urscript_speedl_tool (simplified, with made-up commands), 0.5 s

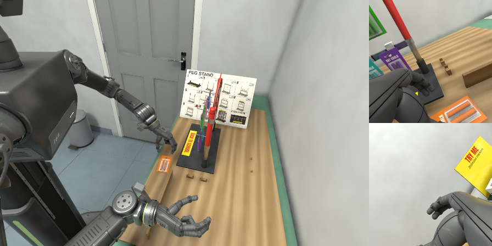R 60 476 252, 91 -7 42, 42 0 -91, 54, tips 12 6 105, 20 73 105, 5 72 105, -8 34 55, -18 32 50. L -63 630 613, 4 94 -33, -99 9 14, 53, tips 13 -6 105, 20 -72 106, 6 -72 106, -8 -34 56, -18 -33 49. Base. Camera 706, 2 60 80, 100 -4 0

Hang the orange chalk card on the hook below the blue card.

right: speedl(in_tool([0.000, 0.001, 0.000, 0.00, 0.00, 0.00]), a=5)
right: rq_move(84)
right: set_thumb([0.000, 0.000, 0.000])
right: set_index([0.000, 0.000, 0.000])
right: set_middle([0.000, 0.000, 0.000])
right: set_ring([0.000, 0.000, 0.000])
right: set_little([0.000, 0.000, 0.000])
left: speedl(in_tool([0.012, 0.006, 0.034, -0.12, -0.25, -0.02]), a=5)
left: rq_move(86)
left: set_thumb([0.000, 0.000, 0.000])
left: set_index([0.000, 0.000, 0.000])
left: set_middle([0.000, 0.000, 0.000])
left: set_ring([0.000, 0.000, 0.000])
left: set_little([0.000, 0.000, 0.000])
set_base([0.000, 0.000, 0.000])
